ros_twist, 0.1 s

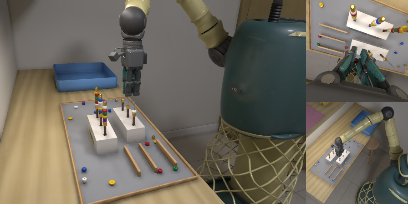R 668 -57 207, 0 0 -100, -11 -99 0, 13. Camera 1023 678 499, -48 -79 -38, -87 50 6

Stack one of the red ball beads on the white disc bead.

twist: {linear: {x: 0.003, y: -0.010, z: -0.021}, angular: {x: 0.00, y: 0.00, z: 0.00}}
gripper: {position: 0.000}
